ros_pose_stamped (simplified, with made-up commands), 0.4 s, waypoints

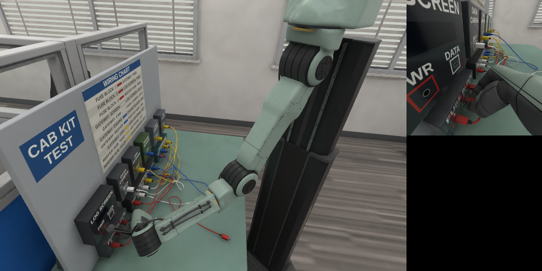R 604 -270 52, 37 -43 -82, -76 -65 0, 2, tips 21 40 149, 23 68 150, 8 54 75, -13 52 67. Base. Camera 741 291 816, -58 -62 -53, -75 66 4
pose: {position: {x: 0.6043, y: -0.2702, z: 0.0517}, orientation: {x: 0.866, y: -0.399, z: 0.273, w: 0.124}}
gripper: {position: 0.0020}
thumb: {thumb_x: 0.0214, thumb_y: 0.0402, thumb_z: 0.1488}
index: {index_x: 0.0225, index_y: 0.0682, index_z: 0.1505}
middle: {middle_x: 0.0082, middle_y: 0.0543, middle_z: 0.0753}
ring: {ring_x: -0.0135, ring_y: 0.0524, ring_z: 0.0669}
base: {forward: 0.0000, left: 0.0000, turn_left: 0.000}

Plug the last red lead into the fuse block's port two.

pose: {position: {x: 0.6078, y: -0.2714, z: 0.0511}, orientation: {x: 0.862, y: -0.408, z: 0.273, w: 0.127}}
gripper: {position: 0.0000}
thumb: {thumb_x: 0.0275, thumb_y: 0.0772, thumb_z: 0.1318}
index: {index_x: 0.0295, index_y: 0.0304, index_z: 0.1302}
middle: {middle_x: 0.0082, middle_y: 0.0538, middle_z: 0.0752}
ring: {ring_x: -0.0139, ring_y: 0.0524, ring_z: 0.0667}
base: {forward: 0.0002, left: 0.0000, turn_left: 0.000}
